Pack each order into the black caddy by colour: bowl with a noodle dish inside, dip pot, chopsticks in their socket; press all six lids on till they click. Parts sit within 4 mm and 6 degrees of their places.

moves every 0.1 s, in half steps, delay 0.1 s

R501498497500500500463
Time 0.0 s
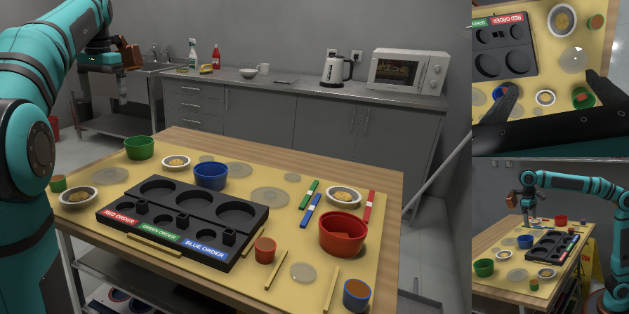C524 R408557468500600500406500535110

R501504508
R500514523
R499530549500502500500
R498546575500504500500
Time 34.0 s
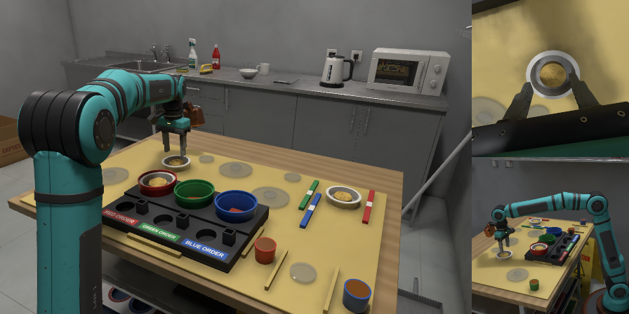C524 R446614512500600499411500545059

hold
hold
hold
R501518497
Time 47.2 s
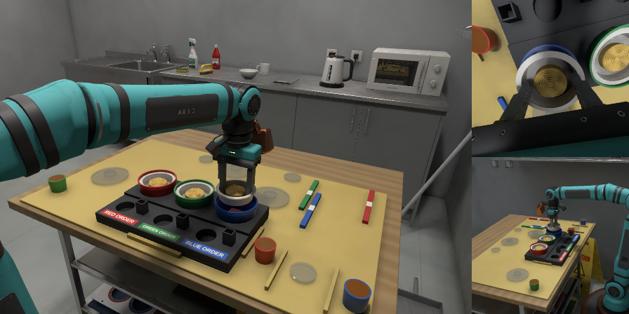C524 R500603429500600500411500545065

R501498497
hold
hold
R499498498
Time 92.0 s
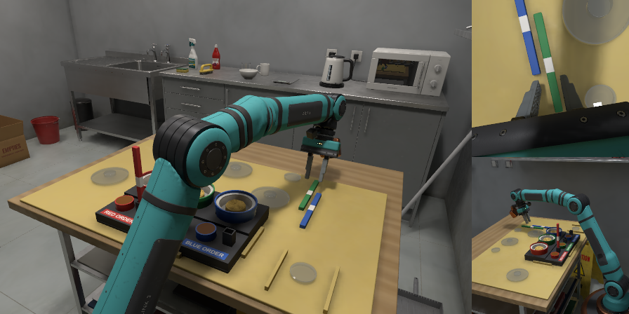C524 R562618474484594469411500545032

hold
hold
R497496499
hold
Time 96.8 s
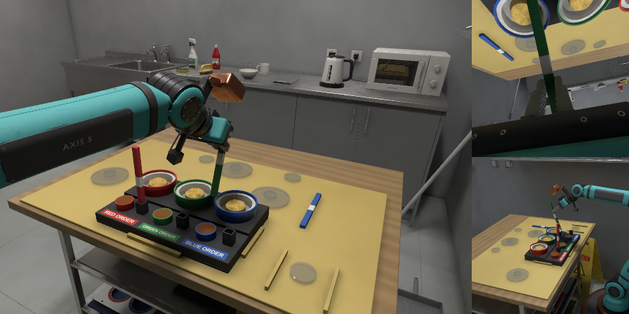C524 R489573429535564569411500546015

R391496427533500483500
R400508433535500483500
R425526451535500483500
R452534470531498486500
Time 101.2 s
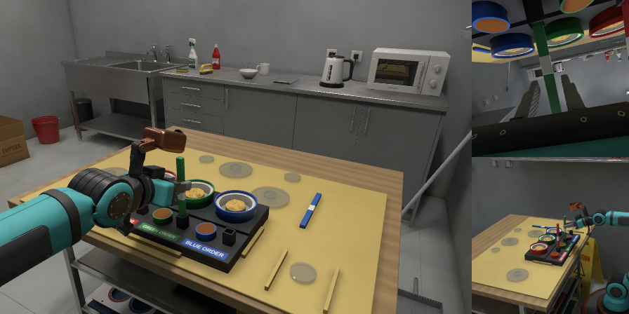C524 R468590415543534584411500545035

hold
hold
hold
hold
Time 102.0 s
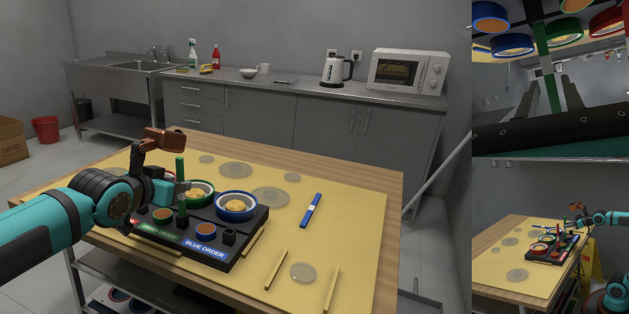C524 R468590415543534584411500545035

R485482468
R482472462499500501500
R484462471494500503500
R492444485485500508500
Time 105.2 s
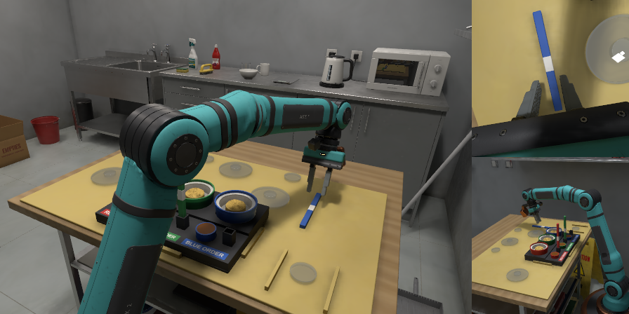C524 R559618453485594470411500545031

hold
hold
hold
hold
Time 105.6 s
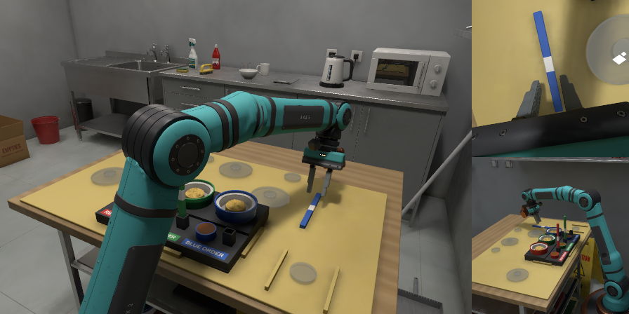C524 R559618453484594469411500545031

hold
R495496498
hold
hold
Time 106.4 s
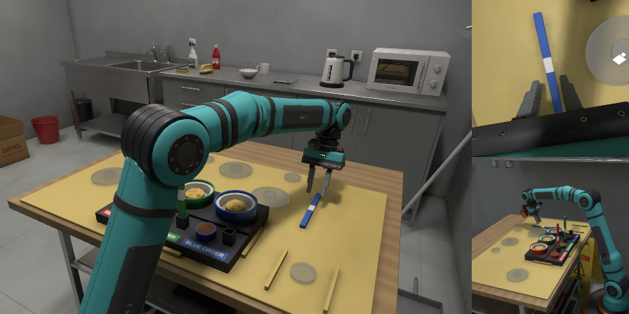C524 R559618452485594469411500545031

R497524499500500500496
R497536499
R497540499500500500497
R497534499
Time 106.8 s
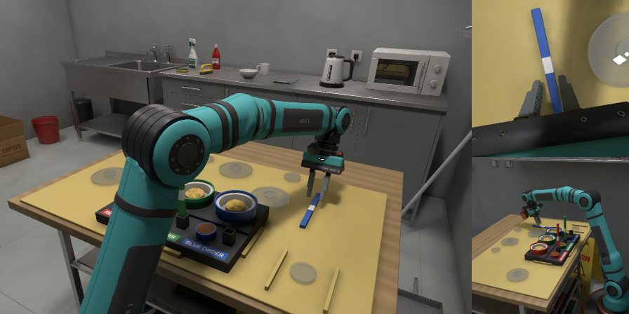C524 R559622452484594469411500545024

R497526499500500500497
R497514499
hold
hold
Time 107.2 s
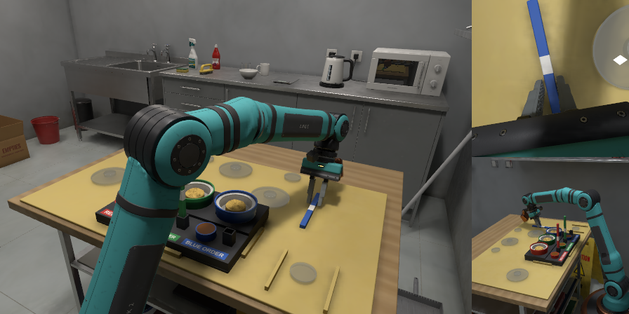C524 R559627452484594469411500545021

R497498499502500499497
hold
R499498498500500500497
R499496498500500500500
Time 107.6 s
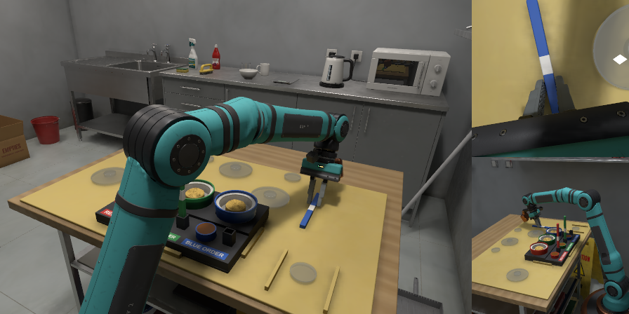C524 R559627452484594470411500545018

R499496498500500500497
R497496499
hold
hold
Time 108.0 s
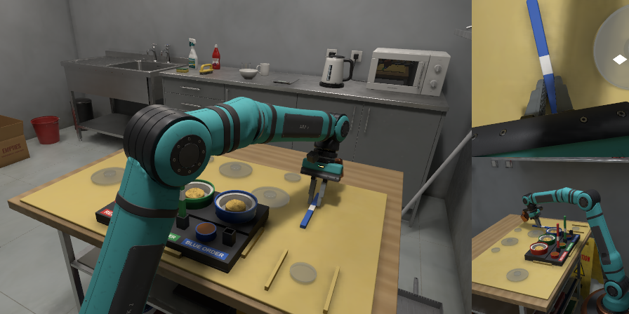C524 R559627452484594470411500545015

R498474501504500499500
R498450501509500494500
R492420497521500488500
R486406491532500483500
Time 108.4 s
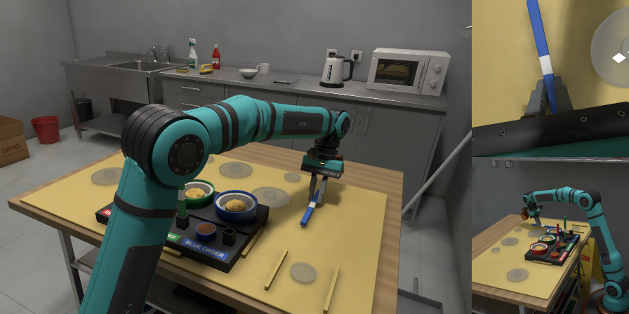C524 R559623452486595472411500545015

R473400481541500479500
R462404471544500477500
R446412458547500477500
R433420447546500476500
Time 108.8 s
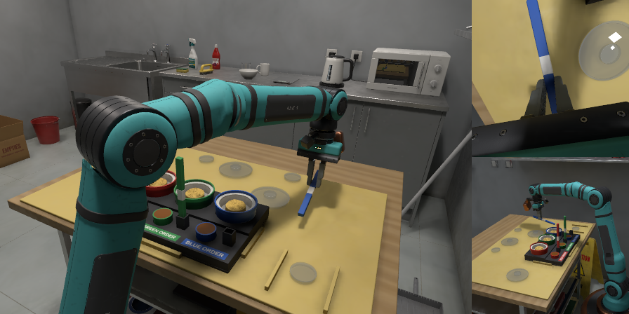C524 R555608449497600493411500545015

R421430436545500478500
R413438428544500477500
R408444423545500478500
R407444422544500477500
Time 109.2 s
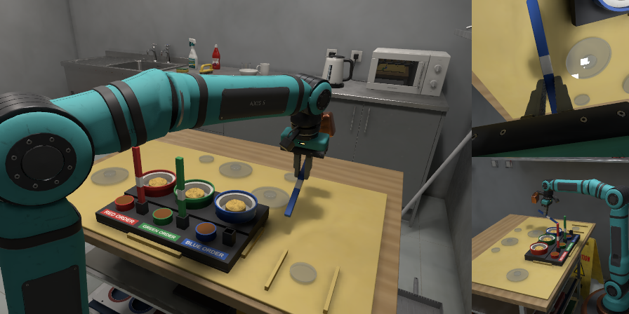C524 R542597439509598519411500545015

R407444423545500478500
R409444422544502477500
R408444422545500478500
R407442421545500477500
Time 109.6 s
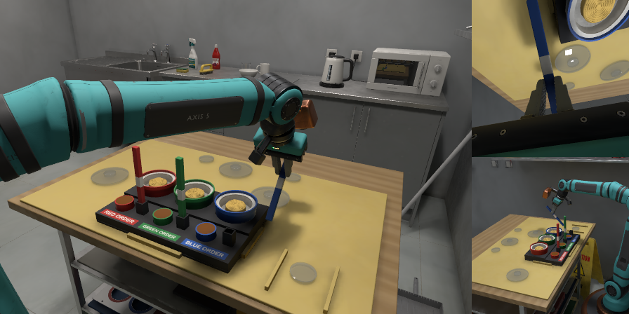C524 R527588427522588543411500545015

R408442419544500476500
R408442419543502478500
R404446417543500477500
R404452418542500479500
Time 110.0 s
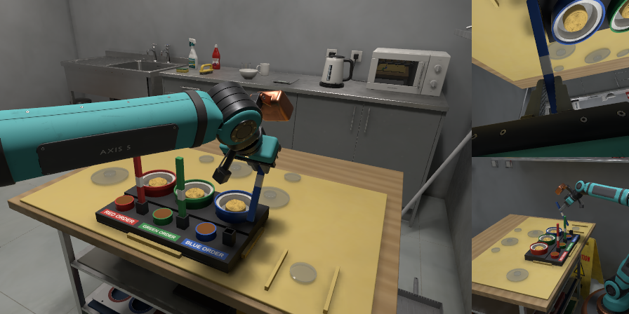C524 R512579414532571563411500546015

R414466426542500479500
R429482437542500478500
R451506458540500479500
R471520472538500480500
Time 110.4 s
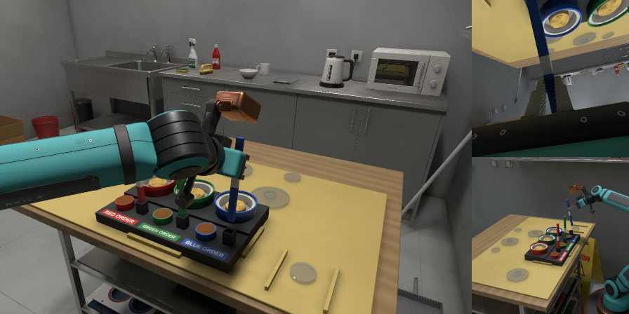C524 R499574402539549578411500545015

R488522486526500488500
hold
hold
hold
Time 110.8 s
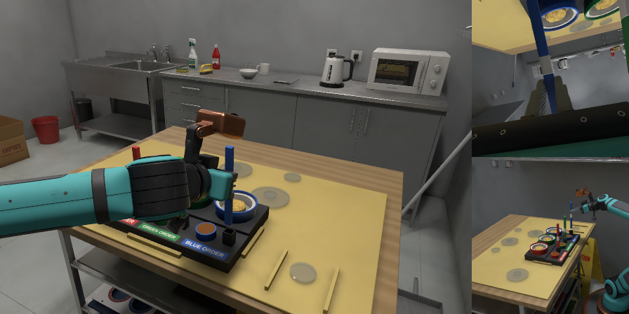C524 R496577400542534584411500545015

hold
hold
hold
hold
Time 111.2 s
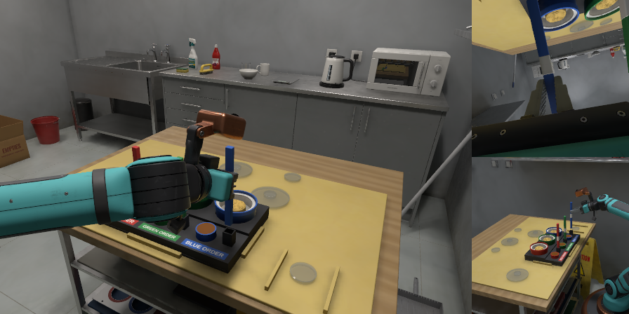C524 R496577400542534584411500545015

R504502499
hold
hold
hold
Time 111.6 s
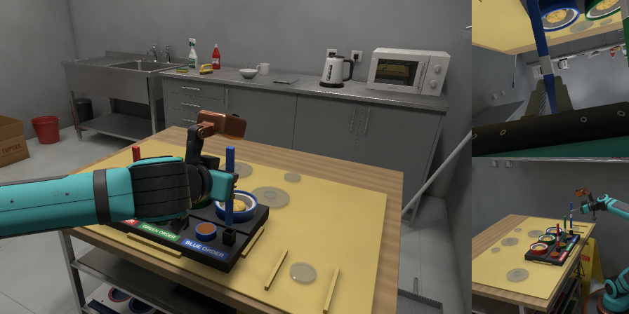C524 R496577400542534584411500545015

hold
R503512500
R504524499
R504532499
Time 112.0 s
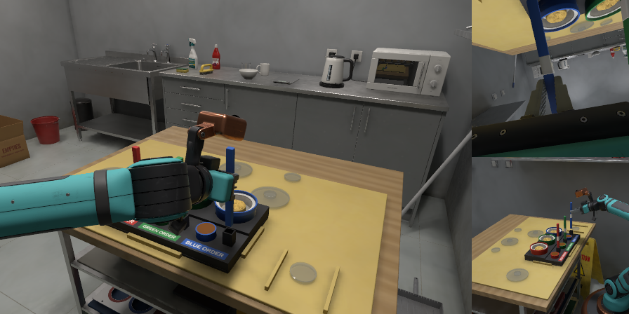C524 R496578400542534584411500545015

R501532499
R501538499
R501544499
R501544499
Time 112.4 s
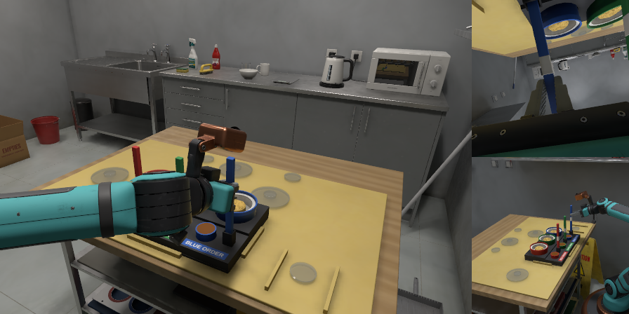C524 R496584400542534584411500545015

R501538499500502500500
R501526499
hold
hold
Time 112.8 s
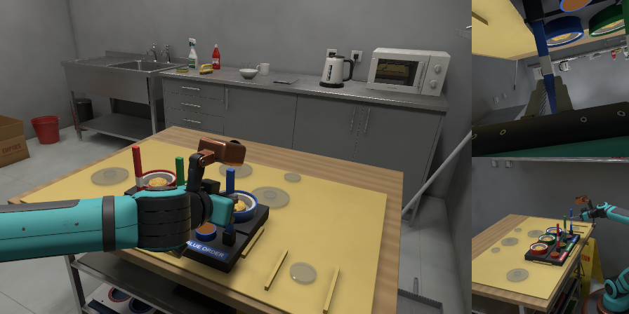C524 R496590400543534584411500546015

hold
hold
R501498499500500500521
hold
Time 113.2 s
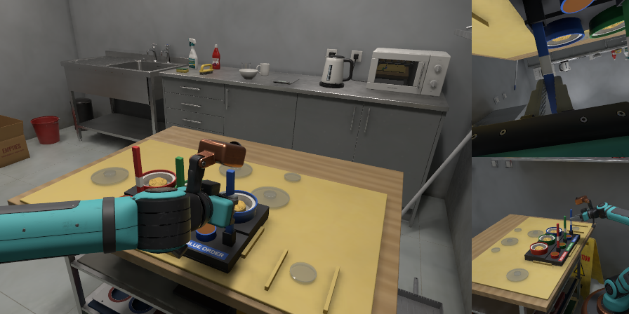C524 R496590400543534583411500546019

hold
hold
hold
hold
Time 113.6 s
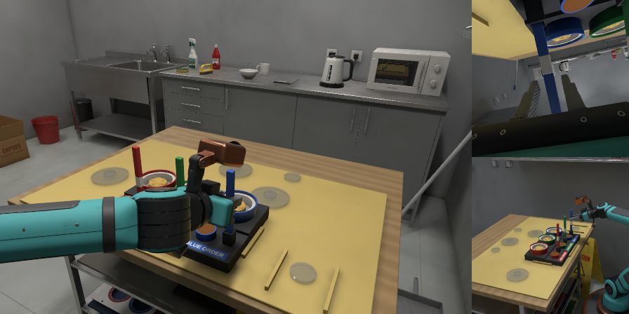C524 R496590400543534583411500546036

hold
hold
hold
hold
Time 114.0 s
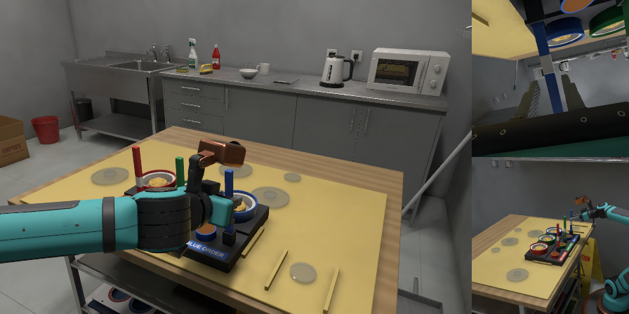C524 R496590400543534583411500546036

hold
hold
hold
hold
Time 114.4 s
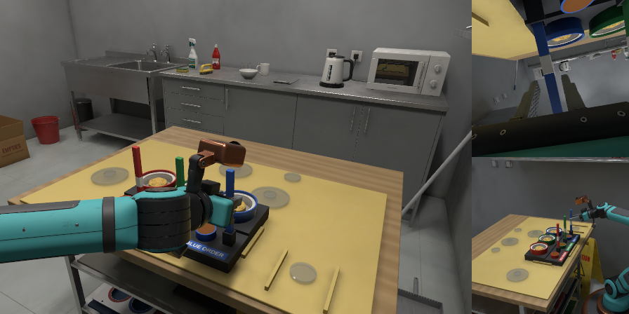C524 R496590400543534583411500546036

hold
hold
hold
hold
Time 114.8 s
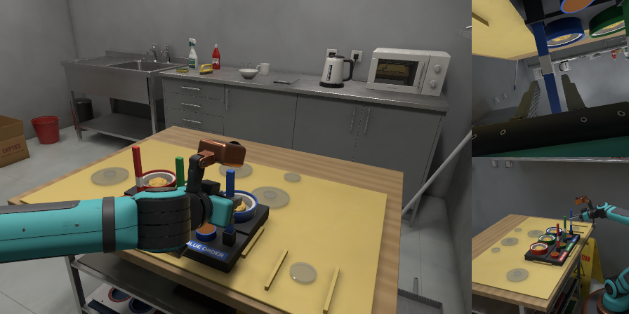C524 R496590400543534583411500546036

R492490483
R484482468
R480472461499500501500
R486464470494500503500
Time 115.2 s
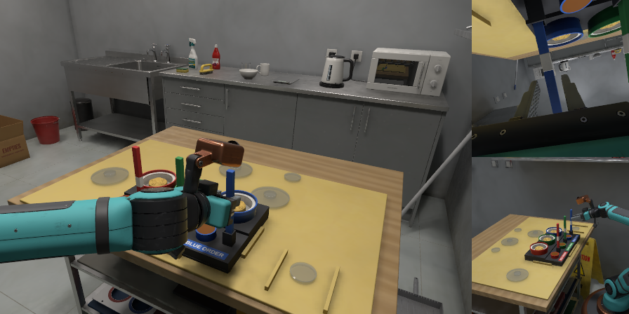C524 R495588397543534584411500546036

R494444481488500505500
R500420492480500510500
R505402506471500516500
R513398520464500519522
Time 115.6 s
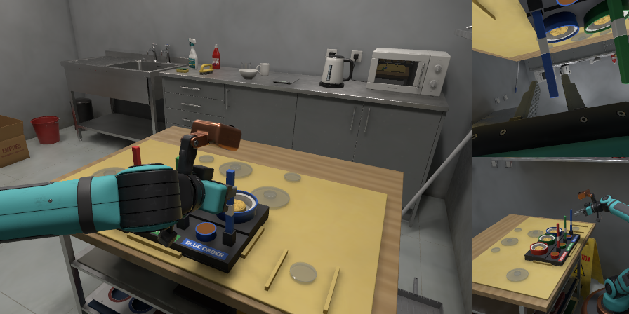C524 R493579394542542581411500546036

R525422542462500521500
R533452559460500522500
R541494578462500520500
R549526595462500520500
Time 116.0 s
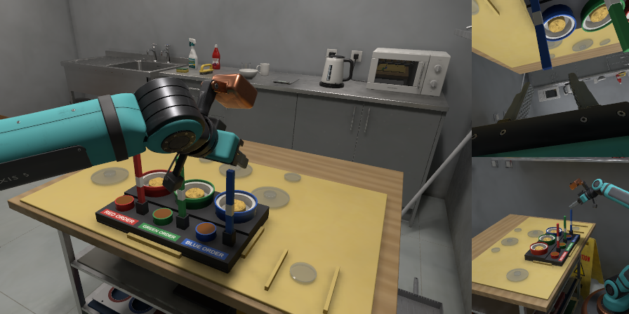C524 R497567401536563569411500546058

R554552606464498519500
R555566612465498518500
R554572610468500518500
R553574608468500517500
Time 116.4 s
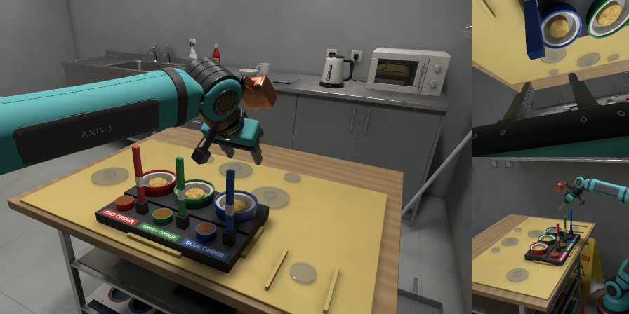C524 R506575418528579554411500546058

R553572608468500517500
R552570608467500516500
R552570608467500516500
R551570606468500517500
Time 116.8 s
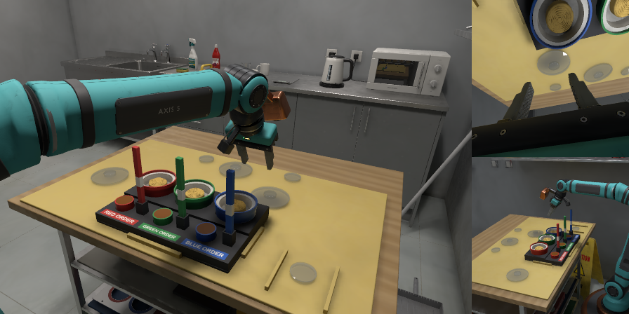C524 R514587436519590538411500546058

R551574603468500517500
R549578600469500515500
R542588589467500516500
R534598575467498518500
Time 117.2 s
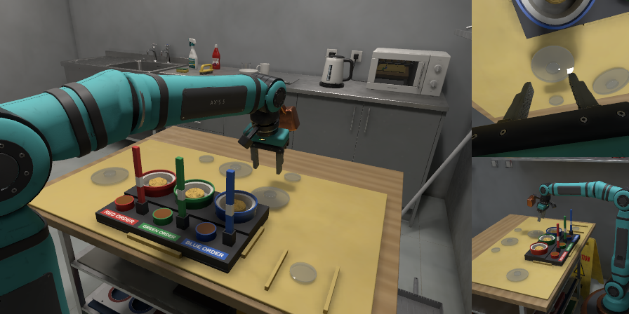C524 R522598451512597522411500546058

R524596551468500517500
R514584529472500516500
R503556510482500510500
hold
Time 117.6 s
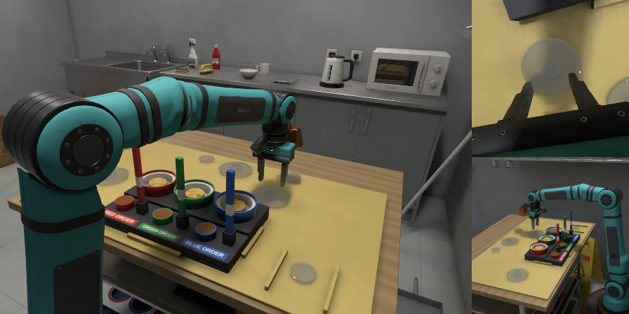C524 R527615461501600503411500546058

R497508499
hold
hold
hold
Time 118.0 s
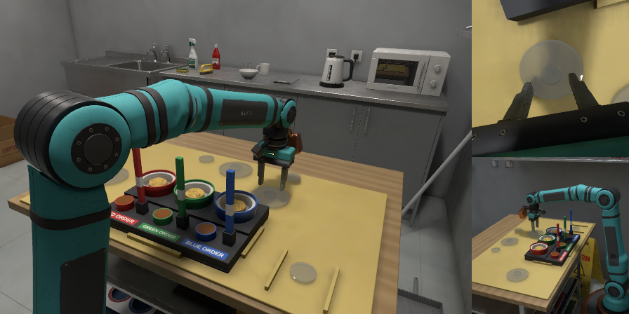C524 R527618462500600501411500546058

hold
R497496499
R495496498
hold
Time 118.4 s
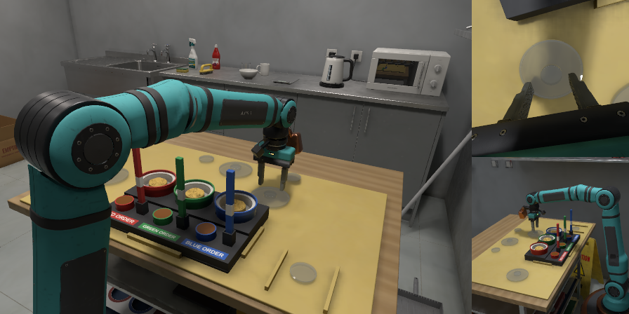C524 R527618462500600501411500546058

hold
R497496499
hold
hold
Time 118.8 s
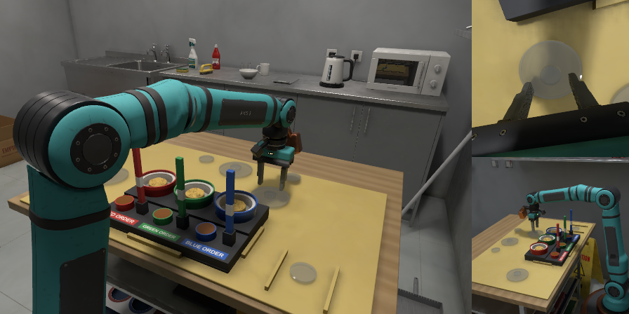C524 R527618462500600501411500546058

R497518499
R497536499
R497548499
R497542499
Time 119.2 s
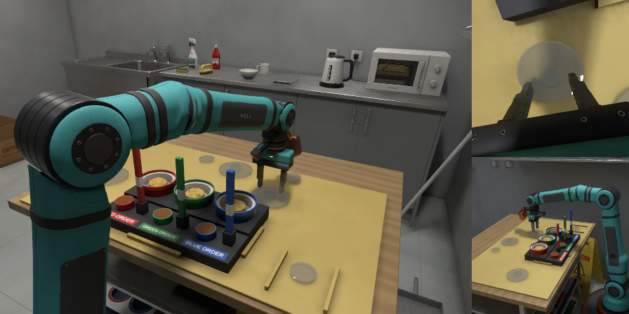C524 R527621462500600501411500546058

R499526498
hold
hold
hold
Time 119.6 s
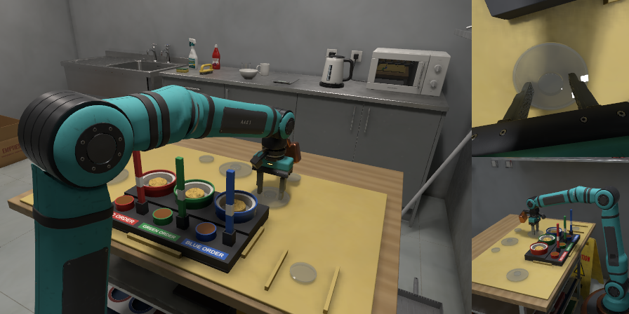C524 R527626462500600501411500546058

R497496499499500498479
hold
hold
R497498499
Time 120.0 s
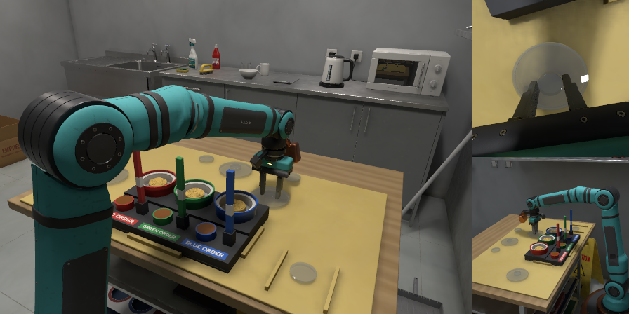C524 R527626462500600500411500546039

hold
hold
R497474499
R495448496
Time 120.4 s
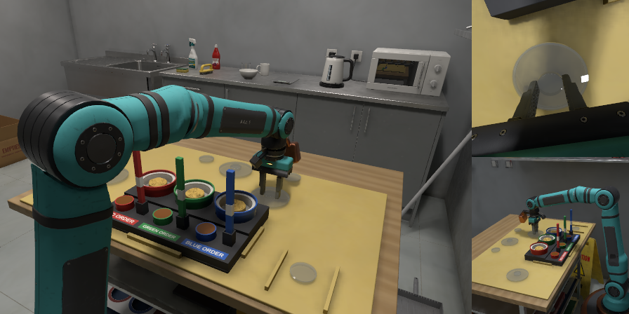C524 R527626462500600500411500546039

R488412486500500500500
R475392470
R456390444
R435406421
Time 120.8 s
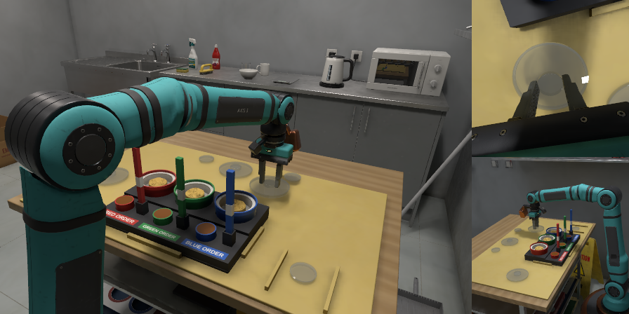C524 R525613459500600500411500546039

R420434402
R411458393
R409480389
R411494393
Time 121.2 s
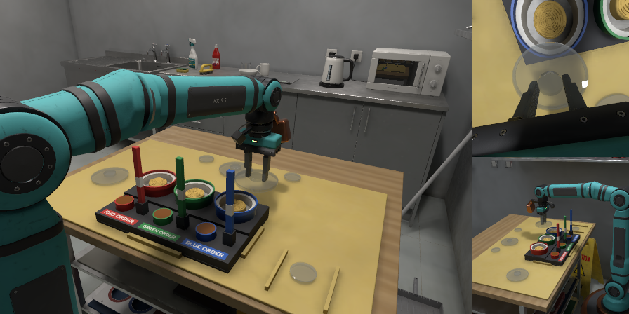C524 R512602444501600500411500546039

R427512411
R449524436
R473522465
R487512484
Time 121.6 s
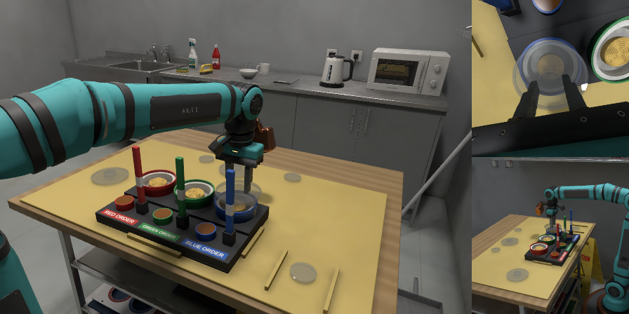C524 R501604430501600500411500546039

hold
hold
hold
R499508498
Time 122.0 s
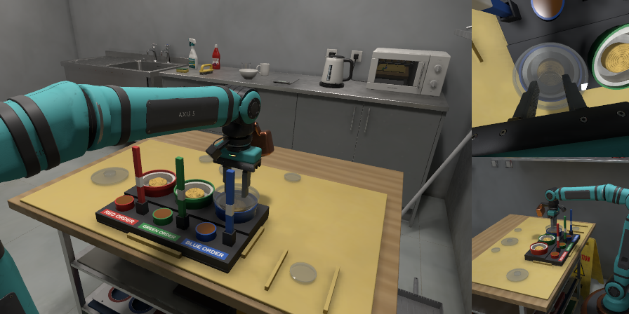C524 R500605429500600500411500546039

R499520498
R499528498
R499530498
R499532498
